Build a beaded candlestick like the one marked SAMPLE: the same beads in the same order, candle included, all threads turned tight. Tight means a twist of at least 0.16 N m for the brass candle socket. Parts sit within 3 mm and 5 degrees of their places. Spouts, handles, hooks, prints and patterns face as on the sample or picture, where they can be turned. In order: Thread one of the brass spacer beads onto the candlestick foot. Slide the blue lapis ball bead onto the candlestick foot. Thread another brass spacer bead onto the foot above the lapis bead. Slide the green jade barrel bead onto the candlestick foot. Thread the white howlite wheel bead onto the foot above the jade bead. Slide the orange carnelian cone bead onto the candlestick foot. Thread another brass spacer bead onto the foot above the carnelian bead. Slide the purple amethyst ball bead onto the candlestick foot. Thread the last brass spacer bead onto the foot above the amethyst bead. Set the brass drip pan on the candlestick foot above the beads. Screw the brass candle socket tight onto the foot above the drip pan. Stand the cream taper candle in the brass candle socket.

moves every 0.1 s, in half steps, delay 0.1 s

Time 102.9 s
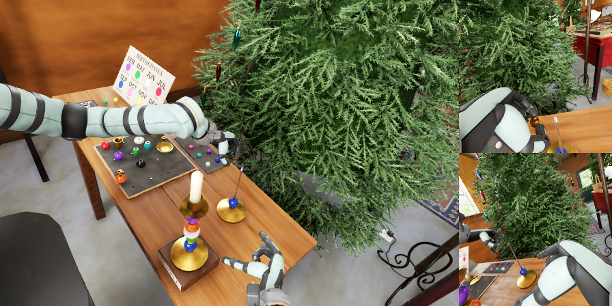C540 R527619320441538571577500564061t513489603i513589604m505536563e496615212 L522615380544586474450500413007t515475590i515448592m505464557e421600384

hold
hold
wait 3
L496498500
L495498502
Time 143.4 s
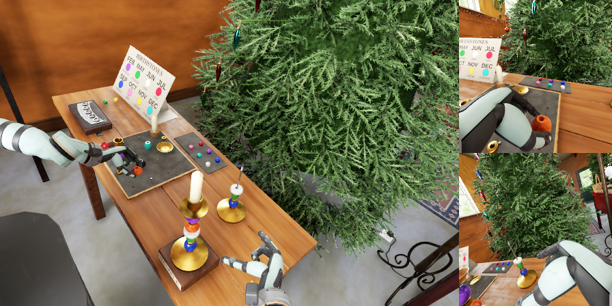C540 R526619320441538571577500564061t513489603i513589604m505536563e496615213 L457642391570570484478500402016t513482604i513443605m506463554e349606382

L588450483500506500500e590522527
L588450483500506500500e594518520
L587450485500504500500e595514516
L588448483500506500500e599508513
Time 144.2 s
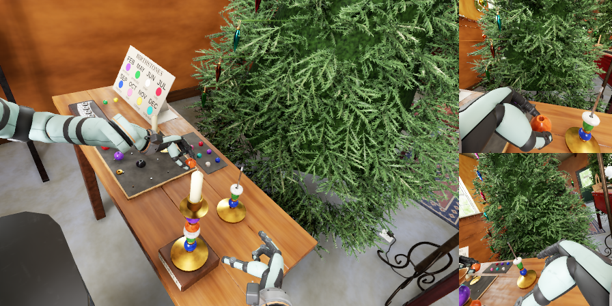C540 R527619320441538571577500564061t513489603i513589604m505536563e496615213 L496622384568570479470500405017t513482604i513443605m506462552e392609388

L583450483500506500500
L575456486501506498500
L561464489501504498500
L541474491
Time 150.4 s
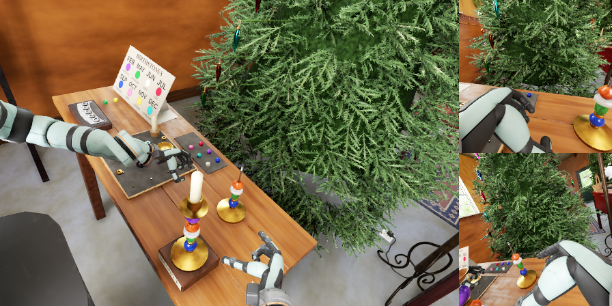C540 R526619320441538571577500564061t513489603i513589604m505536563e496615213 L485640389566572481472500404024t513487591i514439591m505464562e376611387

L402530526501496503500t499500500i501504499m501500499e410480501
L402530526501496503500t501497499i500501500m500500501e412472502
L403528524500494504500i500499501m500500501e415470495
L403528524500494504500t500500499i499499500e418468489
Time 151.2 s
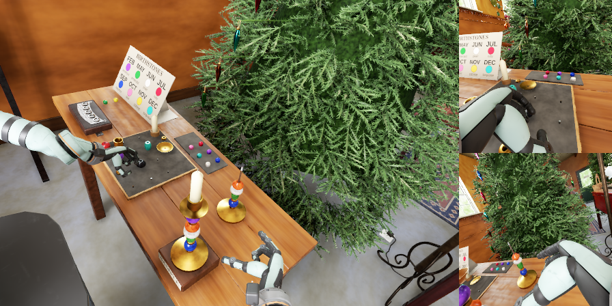C540 R526619320441538571577500564061t513489603i513589604m505536563e496615213 L443653401564576487480500402019t514482590i514440591m505463562e340597383

L428520517501496503500e456474481
L449514513e469482485
L470508509e484490491
L488502503
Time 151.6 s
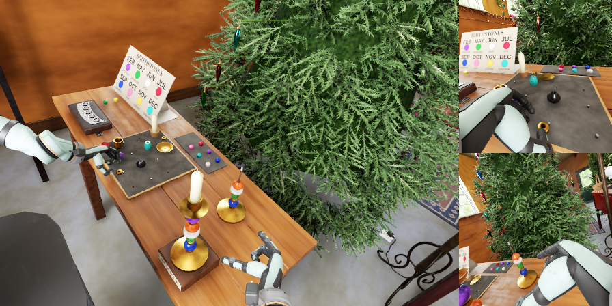C540 R526618320441538571577500564061t513489603i513589604m505536563e496615213 L431657404564576488481500402018t514482590i514439592m505463563e333593380

L496498500500498500500
hold
hold
L508504497
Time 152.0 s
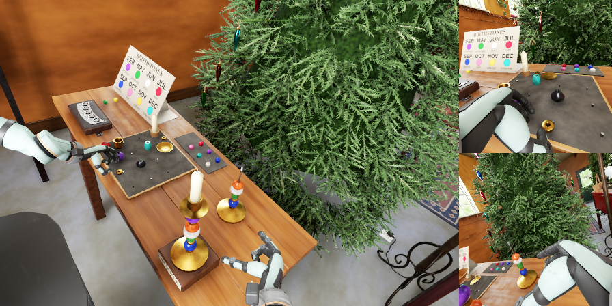C540 R526619320441538571577500564061t513489603i513589604m505536563e496615213 L430657404564576489482500402018t514482590i514439592m505463563e332593379

L513512495
L518516494
L518518494t500497500i500503500
L515514495t501495500i501505500
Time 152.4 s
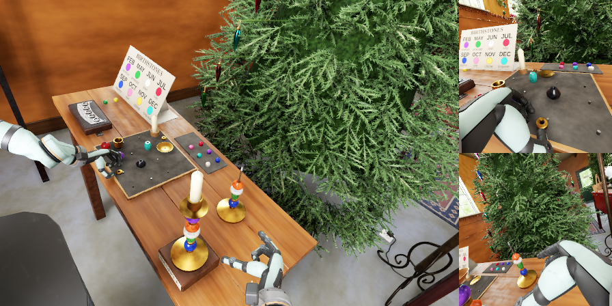C540 R526619320441538571577500564061t513489603i513589604m505536563e496615213 L434661403564576489482500402017t514481590i514440592m505463563e335598378

L510510498i501505500
L505504498i501505500
Li500505500
Lt499499500i500505500
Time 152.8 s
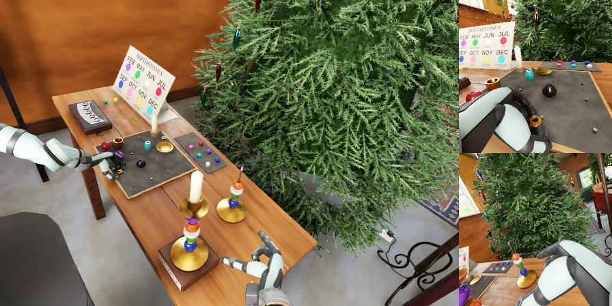C540 R526619320441538571577500564061t513489603i513589604m505536563e496615213 L435663403564576489482501402010t515477590i515446591m505463563e337599378

Lt499498500i500505500
Lt499499500i499500500
Li500501499m500500499
Lt500496498i501503498m500500497
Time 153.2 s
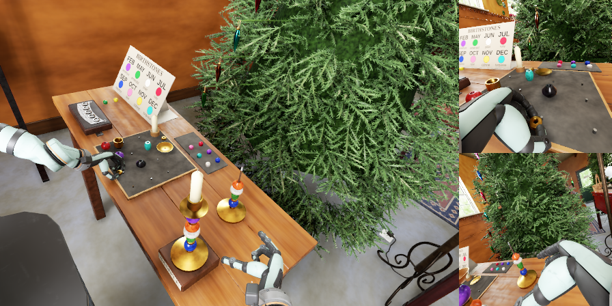C540 R526619320441538571577500564061t513489603i513589604m505536563e496615213 L436663403564576489482501402008t515476590i515448591m505463563e337599378

Lt500497499
Lt500496499i501505499m500500497
L498488499m500500497
L503474499
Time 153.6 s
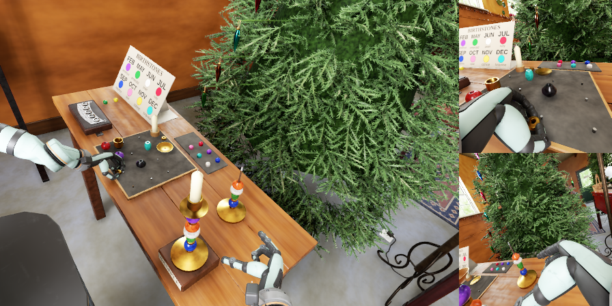C540 R526619320441538571577500564061t513489603i513589604m505536563e496615213 L435662403564576489482500402004t515474589i516451590m505463559e336599378

L518460494500502500500m500500497e508482523
L537452490t500498500i500502500
L557452483500504500500t499501502i499500502m500500505
L546468485t500497502i500503502
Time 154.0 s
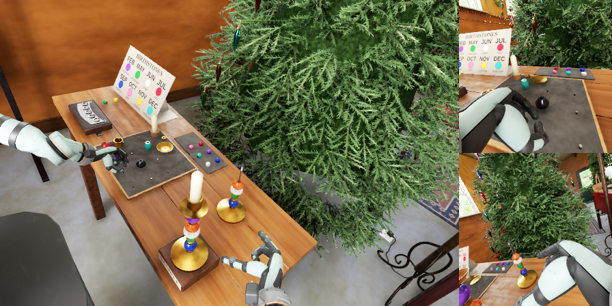C540 R526619320441538571577500564061t513489603i513589604m505536563e496615213 L443653401563576488481500402001t515472589i516453591m505464557e340598383

L518488494t500496501i500504501
L501496498500500500500t500495500i501505500
Lt500495500
Lt500496500
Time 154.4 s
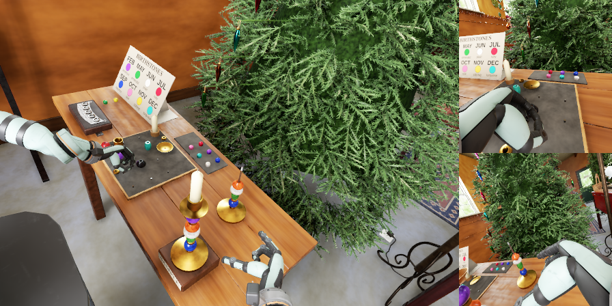C540 R526619320441538571577500564061t513489603i513589604m505536563e496615213 L446652400563577487480500402000t515467591i516457592m505464562e342598384

Lt500499500i500497500
L496498500502502501500t500506499i499492499
L490500502501506503500t499512499i498487499
L481502505501512507500t499515501i498485500
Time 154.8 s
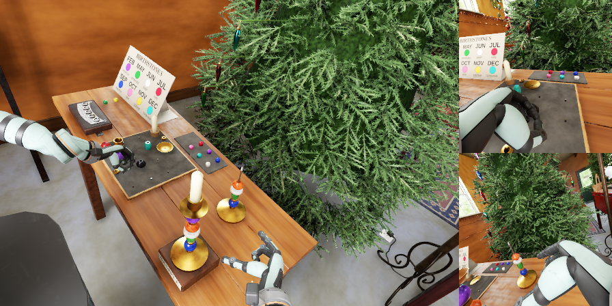C540 R526619320441538571577500564061t513489603i513589604m505536563e496615213 L445652400562577486478501402003t515472590i515449592m505463562e341597384

L470504509504516510500i498490500
L462508512505522513500t500506500
L455512514506528518500t500502499
L455510514506528518500
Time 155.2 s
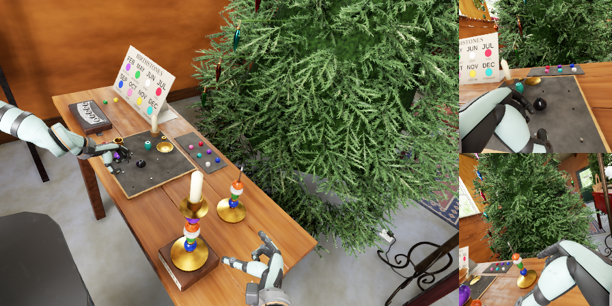C540 R526619320441538571577500564061t513489603i513589604m505536563e496615213 L437655403551584480462501407018t514482591i514439592m505463562e339586389

L460508511505524515500
L470504509504516510500
L481500505502510505500
L489500500501506503500
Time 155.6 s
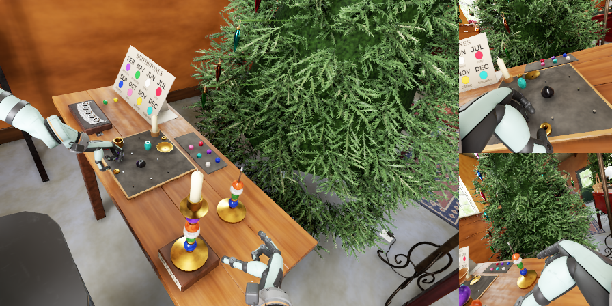C540 R526619320441538571577500564061t513489603i513589604m505536563e496615213 L430657405541588476450500413018t514482590i514439592m505463562e338578392

hold
hold
L504504495
L509514493
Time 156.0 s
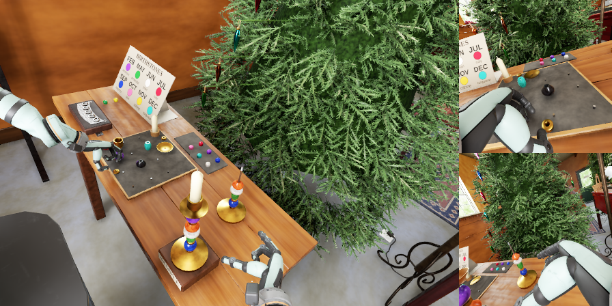C540 R526619320441538571577500564061t513489603i513589604m505536563e496615213 L429657405541588476449500414018t514482590i514439592m505463562e338578393

L509518493
L510520491t500497500i500503500
L508518492t501495500i501505500
L507512494i501505500
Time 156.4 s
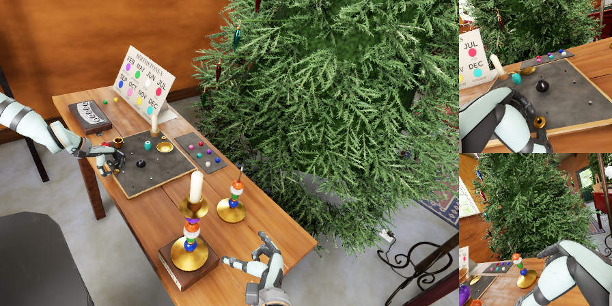C540 R526619320441538571577500564061t513489603i513589604m505536563e496615213 L432662403541588476449500414015t514480590i514442592m505463562e340584391

Li500505500
L501500498499500502500t500498500i500505500
hold
Lt500498500i501505500
